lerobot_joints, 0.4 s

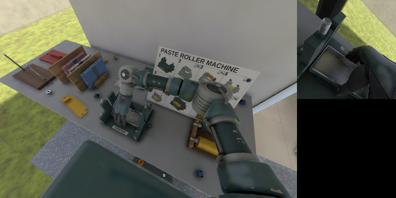R joints 75 -12 -94 79 -67 88 88, 279 225 36, -1 -1 -100, -100 -5 1, 88, tips 15 -7 124, 21 96 126, 3 95 126, -12 95 122, -27 94 107. Torso joints 637. Base. Head 25 57. Camera 115 30 547, 50 23 -84, 43 -90 0
{"j1.pos": 74.9, "j2.pos": -12.2, "j3.pos": -93.6, "j4.pos": 79.2, "j5.pos": -66.9, "j6.pos": 88.0, "j7.pos": 88.0, "grip.pos": 91, "thumb_x.pos": 15.1, "thumb_y.pos": -7.3, "thumb_z.pos": 124.3, "index_x.pos": 20.6, "index_y.pos": 95.8, "index_z.pos": 125.6, "middle_x.pos": 3.2, "middle_y.pos": 94.9, "middle_z.pos": 126.0, "ring_x.pos": -12.3, "ring_y.pos": 95.3, "ring_z.pos": 122.3, "little_x.pos": -26.9, "little_y.pos": 93.7, "little_z.pos": 107.5, "t1.pos": 636.8, "forward.pos": 0.0, "left.pos": 0.0, "turn_left.pos": 0.0, "pan.pos": 25.2, "tilt.pos": 56.6}

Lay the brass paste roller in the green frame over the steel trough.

{"j1.pos": 75.4, "j2.pos": -12.1, "j3.pos": -93.2, "j4.pos": 79.6, "j5.pos": -66.5, "j6.pos": 88.3, "j7.pos": 88.5, "grip.pos": 93, "thumb_x.pos": 15.2, "thumb_y.pos": -5.7, "thumb_z.pos": 124.3, "index_x.pos": 20.6, "index_y.pos": 99.2, "index_z.pos": 125.3, "middle_x.pos": 4.2, "middle_y.pos": 99.1, "middle_z.pos": 125.0, "ring_x.pos": -12.2, "ring_y.pos": 99.4, "ring_z.pos": 121.9, "little_x.pos": -27.7, "little_y.pos": 98.1, "little_z.pos": 105.5, "t1.pos": 636.9, "forward.pos": 0.1, "left.pos": 0.0, "turn_left.pos": 0.0, "pan.pos": 25.2, "tilt.pos": 56.6}
